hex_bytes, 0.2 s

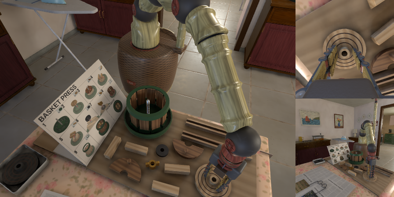R 248 687 251, 0 100 1, -71 -1 71, 45. Base. Camera 1519, 0 71 70, 100 0 0

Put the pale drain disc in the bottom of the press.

8077FB7FD800800800D84800800800
